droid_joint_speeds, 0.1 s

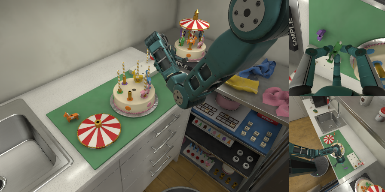R joints 19 19 95 -48 -91 -108, 476 -248 106, 14 -21 -97, 16 97 -19, 19, tips 0 -20 153, 15 9 152, -13 8 151. Torso joints 828. Base. Camera -10 409 654, 52 -54 -66, -71 -70 2

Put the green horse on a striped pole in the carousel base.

[-0.12, -0.40, 0.67, -0.21, -0.10, 1.38, 0.97, 0.000, 0.000, 0.000, 0.000, 0.000, 0.000, 0.000, 0.000, 0.000, 0.000, 0.000, 0.000, 0.00]
